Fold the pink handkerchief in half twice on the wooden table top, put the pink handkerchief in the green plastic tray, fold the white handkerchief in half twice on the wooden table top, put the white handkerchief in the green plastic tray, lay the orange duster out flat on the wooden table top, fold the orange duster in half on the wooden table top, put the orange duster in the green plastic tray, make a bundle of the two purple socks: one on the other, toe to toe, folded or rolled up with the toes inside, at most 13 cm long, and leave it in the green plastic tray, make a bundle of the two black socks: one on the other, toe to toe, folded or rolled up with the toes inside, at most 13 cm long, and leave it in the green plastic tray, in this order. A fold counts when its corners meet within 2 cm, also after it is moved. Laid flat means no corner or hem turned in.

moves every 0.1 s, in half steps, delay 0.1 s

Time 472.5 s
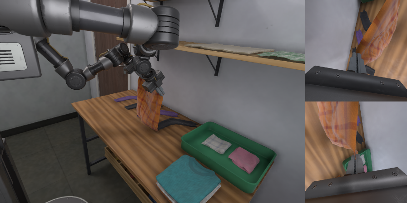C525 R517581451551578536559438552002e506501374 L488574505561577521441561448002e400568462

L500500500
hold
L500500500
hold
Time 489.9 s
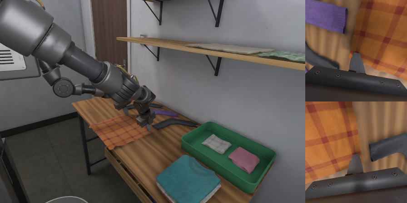C525 R502645460521595523571469563000e475550389 L461645506526595518429531437000e384578456

R511504509 L509504511
R509504509 L509504509
L506504506
hold
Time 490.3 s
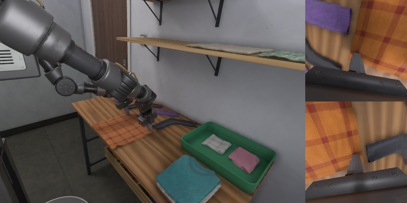C525 R504645462521595523571469563000e473549393 L463645508526595518429531437000e386577457

hold
R500488500 L500490500
R500474500 L498474500
R498462496 L496464496
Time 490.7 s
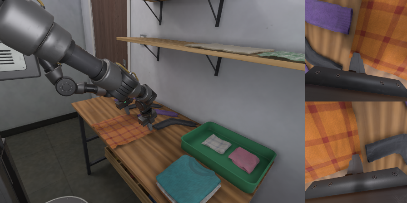C525 R504644462521595523571469563000e473548392 L463644508526595518429531437000e386577458

R491462491 L491462491
R481462483 L481462485
R469462476 L469462476
R456462463 L456462463
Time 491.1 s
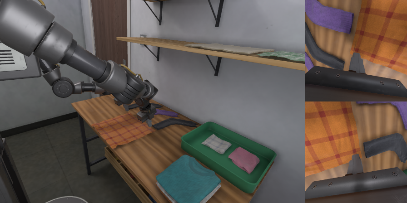C525 R502636459521595523571469563000e480548385 L460636506526595518429531437000e382579457

R445462452 L445462452
R434468442 L434468442
R428478439e506524444 L430478437
R430488441 L430490437
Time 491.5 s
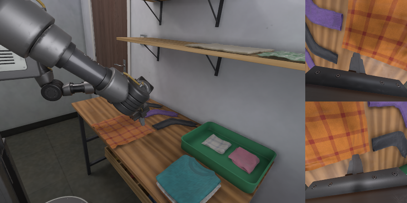C525 R488628448521595523571468563000e484554369 L447629494526595518429531437000e364585457

R433496444 L434498442
R435502448 L437502448
R439504450 L439502450
R443504454 L443502452
